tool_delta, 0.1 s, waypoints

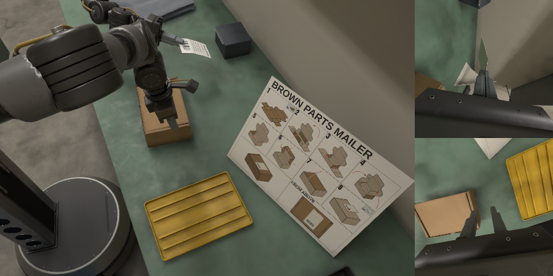R -95 722 542, 17 98 4, 24 0 -97, 30. L -92 728 877, 95 22 -24, 24 -97 7, 0. Base. Camera 899, 0 83 56, 100 0 0

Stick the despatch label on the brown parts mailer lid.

R505489501500500501500 L383480480502502498499 B500500500
